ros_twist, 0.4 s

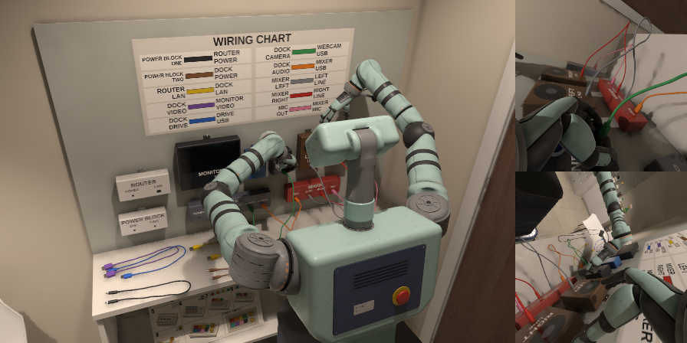R 615 -270 419, 33 -10 -94, -6 99 -13, 81, tips 13 -10 103, 18 89 104, 3 90 105. L 624 -77 236, 44 6 -89, -13 99 0, 14, tips 14 -21 90, 15 -58 92, 5 -37 63. Base. Camera -505 451 921, 82 -31 -48, -35 -94 1

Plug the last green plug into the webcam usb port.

right_twist: {linear: {x: 0.000, y: 0.000, z: 0.000}, angular: {x: 0.00, y: 0.00, z: 0.00}}
right_gripper: {position: 0.081}
right_thumb: {thumb_x: 0.000, thumb_y: 0.000, thumb_z: 0.000}
right_index: {index_x: 0.000, index_y: 0.000, index_z: 0.000}
right_middle: {middle_x: 0.000, middle_y: 0.000, middle_z: 0.000}
left_twist: {linear: {x: 0.000, y: 0.001, z: -0.008}, angular: {x: 0.00, y: 0.00, z: 0.00}}
left_gripper: {position: 0.010}
left_thumb: {thumb_x: 0.001, thumb_y: -0.004, thumb_z: 0.002}
left_index: {index_x: 0.000, index_y: 0.005, index_z: 0.000}
left_middle: {middle_x: 0.000, middle_y: 0.000, middle_z: 0.000}
cmd_vel: {linear: {x: 0.000, y: 0.000}, angular: {z: 0.000}}
